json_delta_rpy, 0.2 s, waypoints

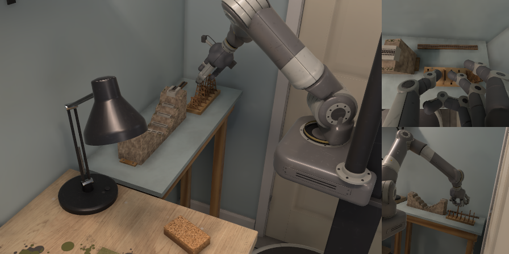R 604 -205 989, 57 3 -82, 9 -100 3, 13, tips 0 -21 176, 30 51 178, 0 15 179, -30 -25 119. Base. Camera -121 1131 1686, 43 -74 -52, -86 -51 3

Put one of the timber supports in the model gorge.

{"arm": {"position": {"x": 0.1, "y": 0.0, "z": -8.1}, "thumb": {"thumb_x": 0.0, "thumb_y": -0.4, "thumb_z": -0.1}, "index": {"index_x": 0.0, "index_y": 0.7, "index_z": 0.1}, "middle": {"middle_x": 0.0, "middle_y": -0.3, "middle_z": -0.1}, "ring": {"ring_x": 0.0, "ring_y": 0.1, "ring_z": -0.1}}, "base": {"forward": -0.2, "left": 0.0, "turn_left": 0.0}}
